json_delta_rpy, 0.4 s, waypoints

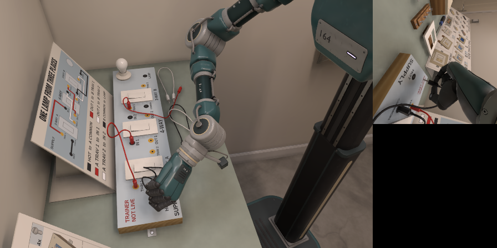R 531 -14 95, 68 -35 -65, 46 89 0, 1, tips 17 34 106, 19 56 108, 7 44 64, -10 43 56, -22 41 51. Base. Camera 609 394 787, -28 -63 -72, -92 39 1

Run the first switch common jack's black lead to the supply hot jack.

{"arm": {"position": {"x": 8.0, "y": -3.5, "z": -26.8}, "rotation": {"roll": 3.1, "pitch": 0.1, "yaw": -1.8}, "grip": 0.00, "thumb": {"thumb_x": 0.1, "thumb_y": 3.1, "thumb_z": -1.1}, "index": {"index_x": 0.8, "index_y": -4.8, "index_z": -2.3}, "middle": {"middle_x": 0.0, "middle_y": 0.0, "middle_z": 0.1}, "ring": {"ring_x": -0.1, "ring_y": 0.1, "ring_z": -0.4}, "little": {"little_x": 0.8, "little_y": 0.2, "little_z": 0.9}}}
